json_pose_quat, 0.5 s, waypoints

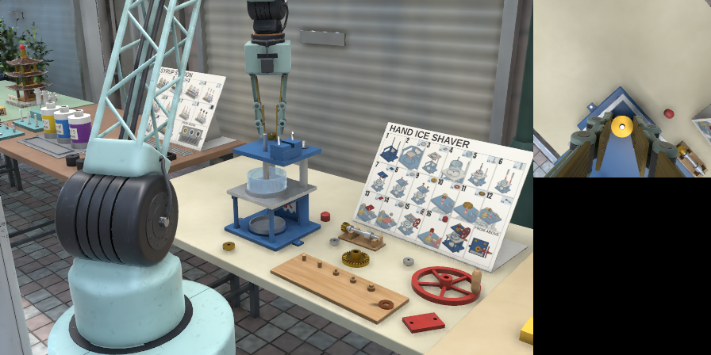R 365 -698 266, 0 0 -100, -77 -63 0, 31. Base. Camera -679 415 686, 65 -68 -35, -73 -68 -3
{"arm": {"position": [0.365, -0.698, 0.266], "rotation": [0.002, 0.903, -0.429, 0.000], "gripper": 0.031}, "base": [0.000, 0.000, 0.000]}

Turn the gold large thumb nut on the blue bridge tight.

{"arm": {"position": [0.364, -0.698, 0.267], "rotation": [0.002, 0.927, -0.376, -0.001], "gripper": 0.046}, "base": [-0.001, 0.000, 0.000]}
